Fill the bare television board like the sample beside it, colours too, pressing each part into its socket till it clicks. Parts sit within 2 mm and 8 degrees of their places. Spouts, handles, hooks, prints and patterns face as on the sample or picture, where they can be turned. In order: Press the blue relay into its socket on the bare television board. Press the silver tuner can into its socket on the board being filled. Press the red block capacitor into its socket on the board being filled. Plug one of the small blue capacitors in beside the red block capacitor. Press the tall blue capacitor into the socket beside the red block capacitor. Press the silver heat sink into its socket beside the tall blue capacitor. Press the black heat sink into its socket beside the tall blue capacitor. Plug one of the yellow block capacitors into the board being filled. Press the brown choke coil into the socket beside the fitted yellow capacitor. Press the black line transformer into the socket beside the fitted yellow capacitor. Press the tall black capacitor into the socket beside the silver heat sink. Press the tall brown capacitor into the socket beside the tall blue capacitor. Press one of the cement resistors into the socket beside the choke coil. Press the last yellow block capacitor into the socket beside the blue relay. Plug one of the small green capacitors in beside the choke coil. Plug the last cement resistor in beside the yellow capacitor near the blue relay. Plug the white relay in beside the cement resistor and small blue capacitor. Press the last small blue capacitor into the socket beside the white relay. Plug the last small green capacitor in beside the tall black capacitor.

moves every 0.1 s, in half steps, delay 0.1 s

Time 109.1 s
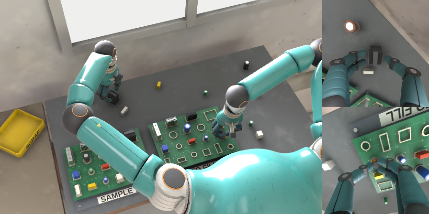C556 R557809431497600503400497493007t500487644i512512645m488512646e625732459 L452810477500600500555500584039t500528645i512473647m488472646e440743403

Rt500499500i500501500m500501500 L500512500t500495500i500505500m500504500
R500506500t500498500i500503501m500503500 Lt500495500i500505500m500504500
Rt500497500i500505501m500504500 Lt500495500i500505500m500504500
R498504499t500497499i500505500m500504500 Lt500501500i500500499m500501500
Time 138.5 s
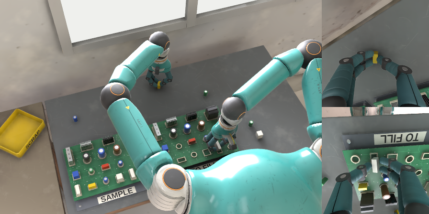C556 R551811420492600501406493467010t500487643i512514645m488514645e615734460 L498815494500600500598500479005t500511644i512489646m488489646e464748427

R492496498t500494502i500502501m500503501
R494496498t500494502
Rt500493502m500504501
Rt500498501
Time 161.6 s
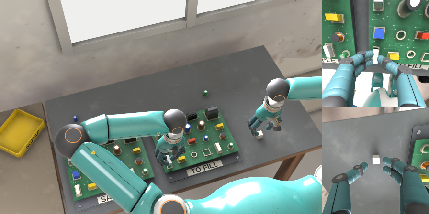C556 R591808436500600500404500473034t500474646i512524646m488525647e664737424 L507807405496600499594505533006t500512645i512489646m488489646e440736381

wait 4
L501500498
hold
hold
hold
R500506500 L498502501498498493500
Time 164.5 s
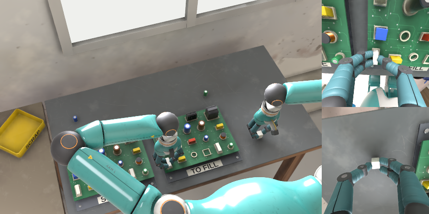C556 R590814436500600500403500474015t500484646i512517646m488517646e663740426 L507812405504600497593497535006t500512645i512489645m488489645e437738377

Rt500504499i500497500m500497499
R499496504t500503499i500498500 L500522500t500486494i500511496m500511496
R499484504 L500508500t500501500i500501500m500501500
R496474501m500497499 L501502498t500502500i500499500m500499500
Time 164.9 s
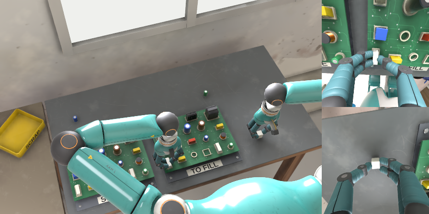C556 R590813436500600500403500474016t500484646i512517647m488517647e663739425 L507811405504600497593497535007t500513645i512488646m488488645e437738377

R489466497 L501502498t500502500i500497500m500498500
R480466492t500503499m500498499 Lt500503500i500496500m500497500
R472472488500498500500i500498499 L500500500t500505500i500494500m500494500
R467478486t500502499 L500488500t500505501i500495501m500494501
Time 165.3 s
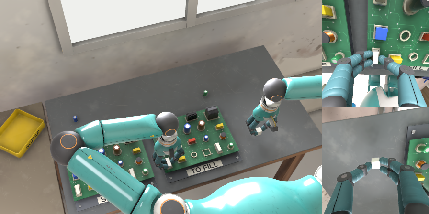C556 R586806435500600500404500473016t500484646i512517647m488517646e660736427 L507812405505600496593497535016t500517645i512484646m488485645e437738377

R465480485499498502500 L500472500m500496501
R463482485t500503498m500497499e469486514 L489458507t500502500
R463486485t500504498i500497499e466488515 L470448518i500499500
R463488485500498500500t500505498m500496499e466490515 L447450530t500501500i500499500m500499500
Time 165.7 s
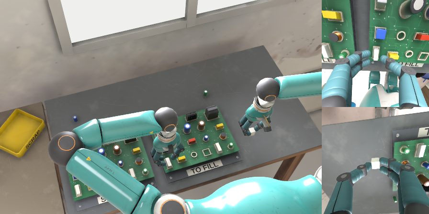C556 R579802431499600500404499473016t500484645i512517646m488517646e653734430 L504803407505600497593497536022t500520645i512481646m488481646e435735373

R461490484499498502500t500507498i500495498m500495498e464494514 L425458540
R460490486499498502500i500494498m500494498e464496514 L413472547501500502500t500499500m500500501
R460490486t500507498e462494514 L410480550501502502500t500499500m500501500
R461492484e459492513 L410488550i500501500m500501500
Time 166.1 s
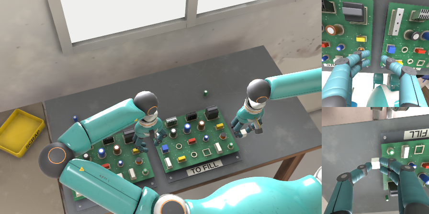C556 R570800428499600500404499471015t500484645i512517646m488517646e645732433 L486796416504600497594497535023t500520645i512480646m488480647e431734364

R461494484499498502500i500495499 L407492552
R461494484 L407494552501500502500
R461494484t500506498m500495499 L407496552
R461496484t500505498i500496498 L407500552503502503500
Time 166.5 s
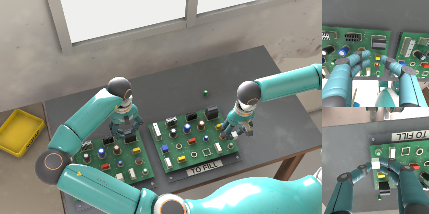C556 R562799424498600499405498470015t500484645i512517647m488517646e637731435 L466795427504600497594498535022t500520645i512481646m488481647e430735362

R461498484499498502500m500496499 L407504553e503500509
R461498484t500504499i500496499 L407506552e506502516
R461500484i500497499 L409506552
R461502484499498502500 L409512552501500502500
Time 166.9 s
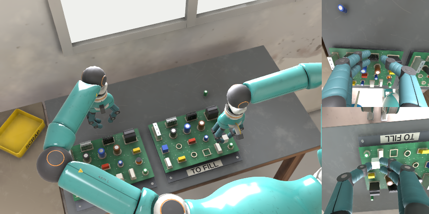C556 R553798421497600499405497469016t500484646i512517646m488517646e628731437 L445796438503600498594498534022t500520645i512481646m488481647e431737365

R461504484 L407516553503500503500
R461506484m500497499 L410520550
R461510484500498500500e456498501 L415528547
R467516486t500504498 L429536541501502502500
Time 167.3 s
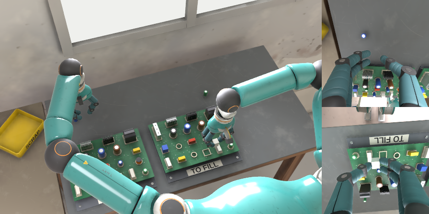C556 R545800417497600499405497468016t500484646i512517646m488517646e618731437 L426800449502600499594498534022t500520645i512481646m488481647e435741375

R474524490499498502500 L452542529
R483526493i500498499 L475538515503500503500
R492522498i500497499 L489528507503500503500
R499516498t500506499i500496499m500495499 L498516501
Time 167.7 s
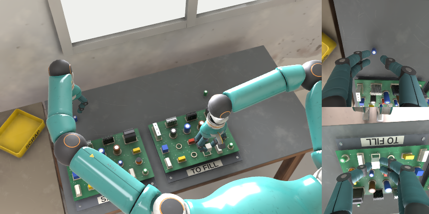C556 R541804416496600499406496467016t500484645i512517646m488517646e614734438 L419808453501600500594499533022t500520645i512481646m488481647e437746380

Rt500506498i500495499m500495498
R500504500 L500502500
hold
Rt500504499i500496499m500496499
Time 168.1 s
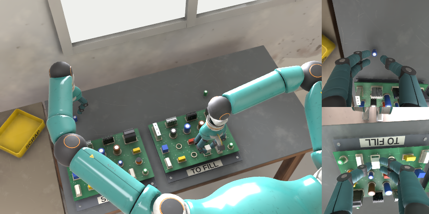C556 R541806416496600499406496467015t500484645i512517646m488517646e614735438 L419809453500600500594500533022t500520645i512481646m488481647e437746380

hold
Ri500497499m500497499
hold
Rt500504498i500498499
